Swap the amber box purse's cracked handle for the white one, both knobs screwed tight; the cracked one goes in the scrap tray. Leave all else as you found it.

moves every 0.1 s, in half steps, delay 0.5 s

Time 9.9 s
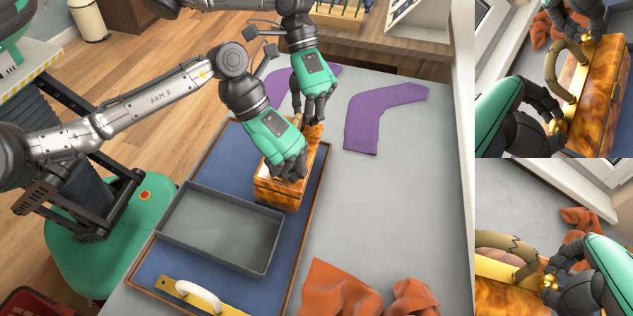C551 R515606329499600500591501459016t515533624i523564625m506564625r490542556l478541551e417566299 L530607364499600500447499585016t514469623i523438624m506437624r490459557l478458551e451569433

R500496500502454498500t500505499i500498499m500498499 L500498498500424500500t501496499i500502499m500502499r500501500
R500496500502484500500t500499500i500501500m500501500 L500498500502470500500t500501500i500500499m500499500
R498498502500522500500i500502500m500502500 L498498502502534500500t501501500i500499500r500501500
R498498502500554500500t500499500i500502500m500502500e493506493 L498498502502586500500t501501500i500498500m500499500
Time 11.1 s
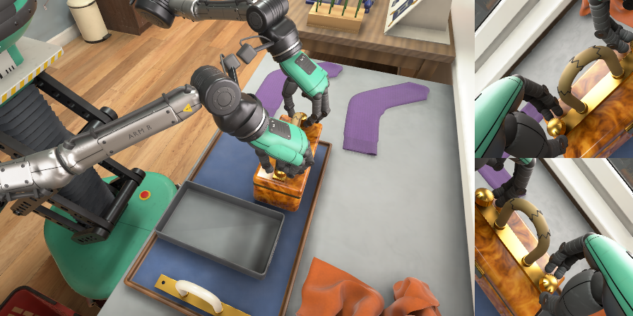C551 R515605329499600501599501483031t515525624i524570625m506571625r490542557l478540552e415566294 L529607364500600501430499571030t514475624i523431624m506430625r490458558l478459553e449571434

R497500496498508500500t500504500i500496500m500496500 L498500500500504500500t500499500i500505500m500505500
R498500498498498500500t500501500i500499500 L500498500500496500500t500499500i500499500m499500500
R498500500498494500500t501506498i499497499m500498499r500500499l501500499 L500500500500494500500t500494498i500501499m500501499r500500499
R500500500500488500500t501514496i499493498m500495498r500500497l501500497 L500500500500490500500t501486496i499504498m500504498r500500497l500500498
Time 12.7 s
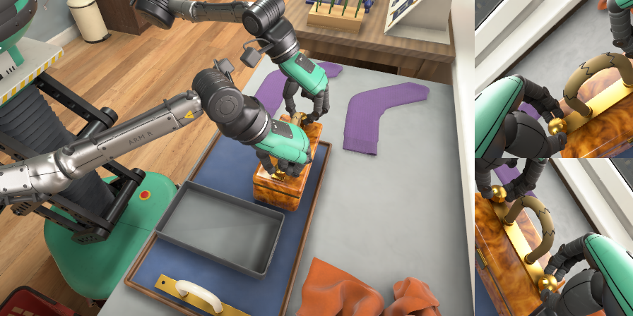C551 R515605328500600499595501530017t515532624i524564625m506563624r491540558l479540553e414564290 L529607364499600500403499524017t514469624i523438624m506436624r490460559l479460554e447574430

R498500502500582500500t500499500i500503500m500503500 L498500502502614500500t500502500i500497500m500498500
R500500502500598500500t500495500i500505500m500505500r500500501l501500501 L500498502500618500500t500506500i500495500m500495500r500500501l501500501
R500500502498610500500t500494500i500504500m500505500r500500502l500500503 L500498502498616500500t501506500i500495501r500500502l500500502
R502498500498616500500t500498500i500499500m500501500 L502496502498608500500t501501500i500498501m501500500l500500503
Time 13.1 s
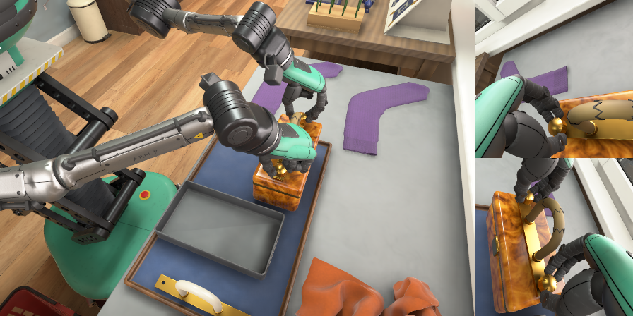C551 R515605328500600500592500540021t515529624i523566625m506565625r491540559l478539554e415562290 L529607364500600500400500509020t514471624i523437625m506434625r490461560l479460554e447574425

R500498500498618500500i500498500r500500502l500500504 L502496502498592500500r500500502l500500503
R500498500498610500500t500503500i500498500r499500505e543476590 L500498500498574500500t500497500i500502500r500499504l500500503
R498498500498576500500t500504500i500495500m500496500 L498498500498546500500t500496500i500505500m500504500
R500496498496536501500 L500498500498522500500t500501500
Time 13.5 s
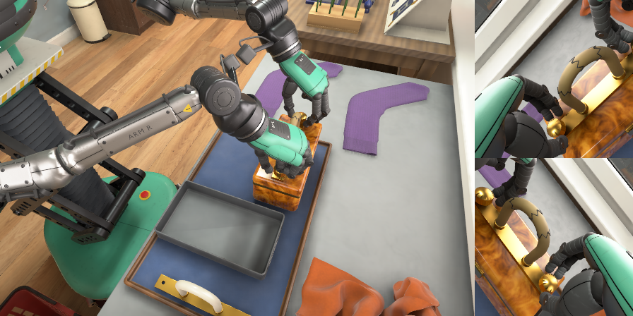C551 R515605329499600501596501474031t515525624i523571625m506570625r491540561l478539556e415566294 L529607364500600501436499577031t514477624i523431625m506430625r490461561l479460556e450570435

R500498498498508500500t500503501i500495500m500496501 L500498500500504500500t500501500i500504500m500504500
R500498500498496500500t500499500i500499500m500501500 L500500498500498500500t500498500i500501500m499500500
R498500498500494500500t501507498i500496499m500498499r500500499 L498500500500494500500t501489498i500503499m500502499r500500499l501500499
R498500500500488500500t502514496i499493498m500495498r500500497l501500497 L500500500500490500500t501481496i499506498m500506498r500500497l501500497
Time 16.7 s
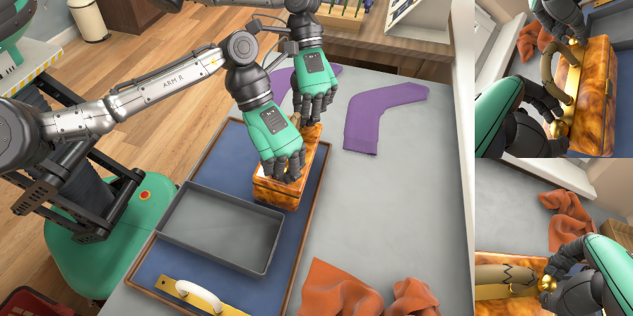C551 R515605329500600500561500421020t515530624i524564625m506564625r490540566l479539559e423562311 L529607364500600500477500597024t515475624i524436626m507437625r490460566l479461560e455562430

Rt501519493r500500497l500500498 Lt500490498r500500497
Ri498490497r500500497l500500498 Lr500500497l500500498
Rt501518494i499491497m500492497l500500498 Lt501487497i500502500m500507498r500500497l500500498
Rt501517494r500501498l500501498 Lt501485496i500503500m500509497l500500498
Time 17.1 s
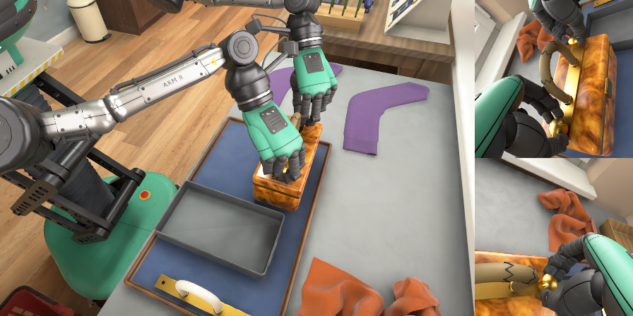C551 R515605329500600500561500421017t516531624i524564625m506563625r490540561l479540555e423562311 L529607364500600500476500597019t515471624i523438625m506437625r490460563l479461557e455562430

Rm500493497 Lt501484495i500504499r500499497l500499498
R500500500500476500500l500501499 L500500500500486500500t501481494i499505498m499511495l500499498
R500500500500432500500r499501499l500501499 L500500500500460500500t501480493i499505498
R500500500502396500500t502519494i498491497m499492497e461520409 L500500500500430500500t501483495i499503499m499510496r500499499l500499499
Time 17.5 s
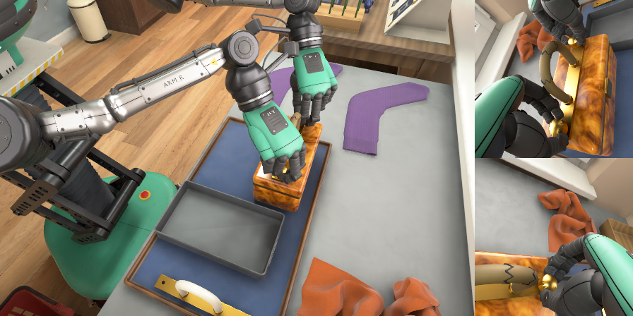C551 R515605328500600500561500421017t515531624i524563625m506563625r491540558l479540553e423562311 L529607364500600500476500597018t515471624i523438624m506437625r490460560l479461554e455562430

R498500498502382500500m499491496r499501499l500501499 L500500500500408500500t500487496i500502499m500508496l500499499
R498500500502382500500t502520493i498490497r500502499 L500500500500394500500t500485495i500504499m500510496r500499499l500499499
R498500500500388500500 L500500500500386500500t501483494m500511495r500498499
R500500500502400500500m500491497 L500500500500384500500t501481494i499506499m499513495
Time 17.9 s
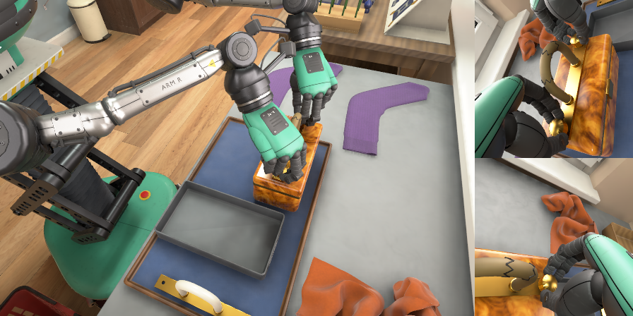C551 R515605328500600499575500434017t515531624i524563625m506563625r490541557l478541552e421564306 L529607364500600500466500594017t515470624i523439624m506438625r490460557l478460552e454564432

R500500500502416500500 L500500500500384500500i499506498
R500500500502440498500t501510497i499495498m500495498 L498500500502406500500t501490498i499503499m499507498
R500500500502468498500t500501500i500501500m500500499 L498500500502446500500t500501500i500500499m501500500r500501500
R500500500502502500500t500499500m500501500 L498500500502504500500t500501500i500499500m501499500
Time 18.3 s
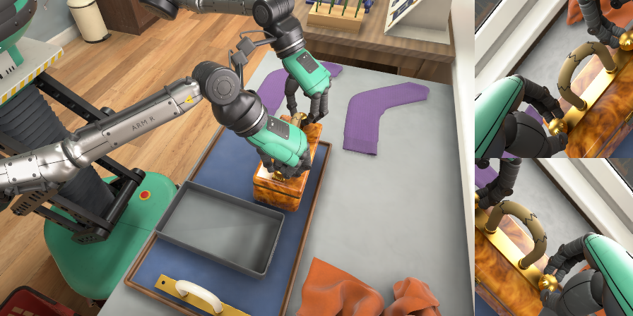C551 R515605328499600499599501516017t515532624i524564625m506563625r490543556l478542551e415564291 L529607364499600500409500542017t515470624i524439624m507437625r490458556l478458551e449571435

R500500502500538502500t500499500i500501500m500502500 L500500500502564500500t500501500i500498500m501499500
R498500502500568502500t500499500i500502500m500502500 L500500502502602502500t501502499i500497500m500498499
R498500502500590500500t500498500i500503500m500503500e498512511 L500500502502618500500t500503499i500497500m500498499
R500500502500604500500t500494500i500506500m500506500r500498504l500498503 L500498502500618500500t500506500i500494501m499493500r500502502l500501503
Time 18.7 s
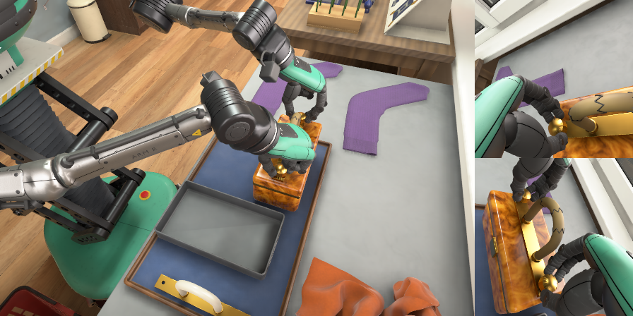C551 R515605328500600500587500549019t515530624i524565625m506564624r490543556l478542551e415562290 L529607364500600499400500491019t514471624i524438624m507436626r490458556l478458551e448573426

R502498502498614500500t500494500 L500498502498614500500t500505501i500494501m499495500r500501506
R502498500498618500500t500498500i500499500m500501500r500497504l501498506 L502496502498602500500t500500501i500498501m499500500r500501505l501502506
R500498500498618498500i500498500r500499505 L502496500496584501500
R498496500498594498500t500505500i500496500m501496500r500500506l501499505e537476579 L500496500498560500500t500494500i500504500m500505500r500500505l501501505
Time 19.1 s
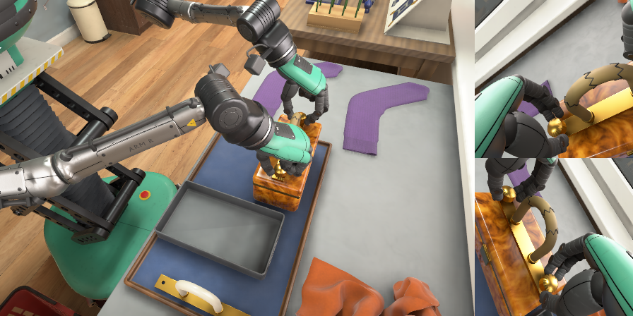C551 R515606328499600500600501502024t515528624i524568625m506567625r490543556l478542551e414564290 L529607364500600501417499556025t515474623i524435624m507433625r490458556l478458551e449571434

R498496502498554500500i500496500m501496500 L500498500498532500500t500494500i500505500m500505500
Rt500504500i500496500m500496500r500500503 Lt500499500i500505500m500505500
R500500500498500500500t500504500i500496500m500496500 L500500498500500500500t500497499i500500499m500500499
R500500498498496500500i499499500m500499500 L500498498500496500500t500491498i500502499m500502499r500500499l500500499
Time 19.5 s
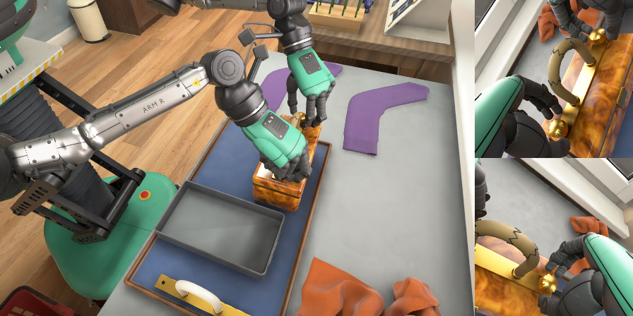C551 R515606328500600501572501431029t515525624i524569625m506569625r490540562l479539557e420565304 L529607364500600500467500595029t515475625i524432625m506431625r491460562l479461557e454564433

R500500498500494500500t501510497i499495499m500496499r500500498l500501498 L500498498500494500500t501483495i499505498m500505498r500500497l500500497
R500500500500472500500t502518494i499492497m499493497r500500497l500500497 L500498500500482500500t502478493i499508498m500508497l501500497
R500500500500436500500t502519494i499490497m499492497r500500497l501500497 L498498498500462500500r500500497
R498500500500404500500t502519494i498489497m500490496r500500497l501501497 L498498498500438500500i499508498m500509497r499500497l501499498
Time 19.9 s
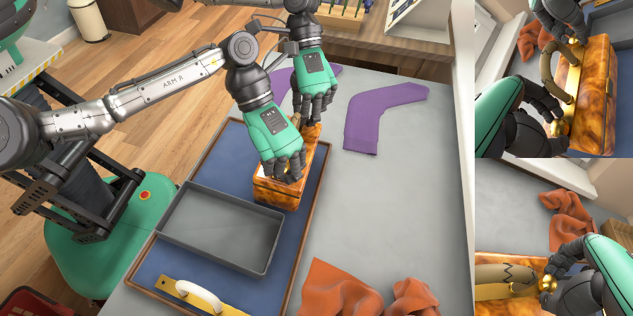C551 R515605329500600500562500422021t515529624i524565625m506564625r490540566l479539559e423562310 L529607364500600500475500597023t515474625i524436625m506435625r491460566l479461559e455562430

R498498500502388500500r500500497l501501498e464508415 L498498498500414500500l500500498
R498498500502384500500t501518494r500500497l500500498 L500498500500396500500t503481494r500500497l500500498
R500500500502388500500r500500497l500500498 L500500500500386500500l500500498
R500498500502400500500 L500500500500382500500r500499497l500499498
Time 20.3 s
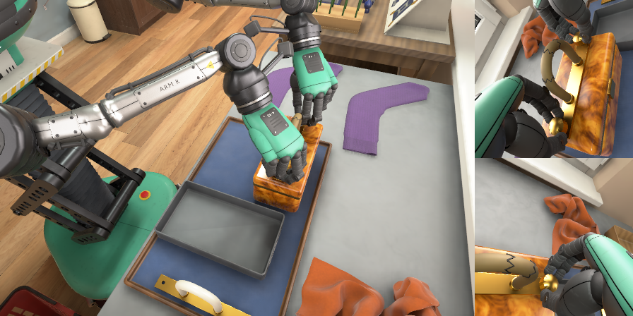C551 R515605328500600500576500436017t515532624i524564625m505564624r490540563l479539557e420564305 L530607364500600500463500593017t515469624i524438624m506436624r491460562l479461557e454564433

R500498500502416498500i499490497r500501497l500501498 L500500498500382500500
R500500500502442498500t500509497i499495498m500495498r500500499l500500499 L500498498500406498500t501490497i499504499m500505498r500500499
R500500500500468500500t500501500i500501500m500501500r500500501l500500501 L498498500502446498500t501500500i500501500m500501500r500501501l500501501
R500498502500502500500t500499500 L498500500502504500500t500501500i500499500m500499500
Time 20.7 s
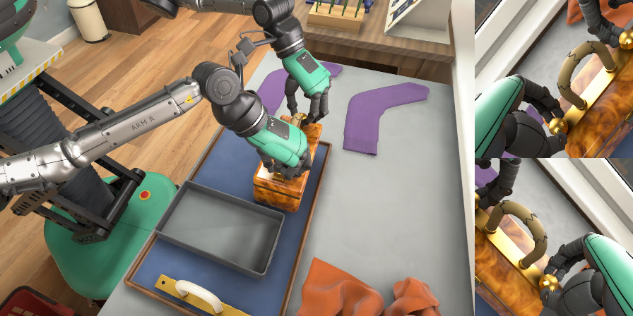C551 R515605328499600499600501507017t516532624i523564625m506564624r490540560l479540554e415564291 L529607364499600500414499551017t515469624i524438625m506437624r490460559l479460554e449570436

R500498502500538500500t500499500i500502500m500502500 L500500500502564502500t501501500i500498500m500499500r500500501
R498500502500568500500t500499500i500502500m500502500 L500500502502604502500t501502500i500498500m500498500
R498500502500590500500t500499500i500503500m500503500 L500498502500618500500t500503500i500497500m500498500
R500500502500604500500t500494500i500505500m500506500r500500502l500500502 L500498502500618500500t500506500i500494500m500495500r500500502l501500502
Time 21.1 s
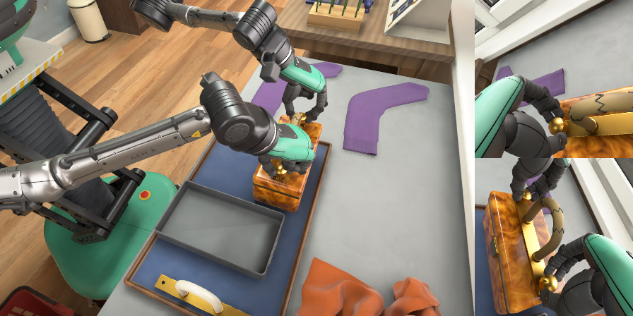C551 R515605328500600500587500548018t516531624i523564625m506564624r491540558l479540553e416561289 L529607364500600499400500492018t514470624i524438625m507436625r490460558l479460553e448572426

R502500500500614500500m500506500r500500504e525504553 L500498502498612500500r500500504l501501502
R502498500498618500500t500498500i500501500m500500501r500500504 L502498502498600498500t500501500i500499500m500499500l501501503
R502498498498620500500i500499500r499501503l500500502 L502498500496584499500t500498500i500501500l500500502
R498498500498596500500t500505500i500496500m500496500r500500503l500499504 L500496498498562500500t500495500i500503500m500504500r500500504l500499504
